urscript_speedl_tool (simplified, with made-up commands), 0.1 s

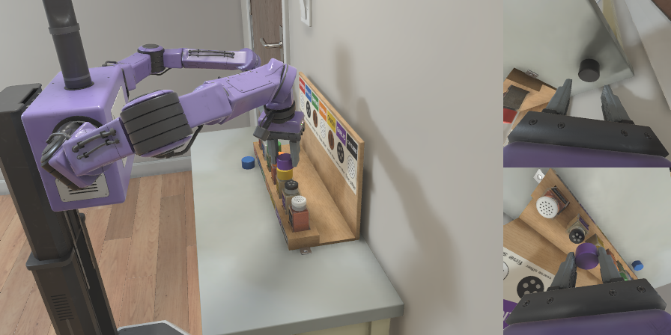R 46 494 956, 6 98 19, -94 -1 35, 40. L 37 599 1504, 39 86 -34, 66 0 75, 54. Base. Camera 660, -3 47 88, 100 7 0

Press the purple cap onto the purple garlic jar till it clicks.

right: speedl(in_tool([0.030, -0.028, 0.025, 0.00, 0.00, 0.00]), a=5)
right: rq_move(174)
left: speedl(in_tool([0.000, 0.000, 0.000, 0.00, 0.00, 0.00]), a=5)
left: rq_move(109)
set_base([0.000, 0.000, 0.00])
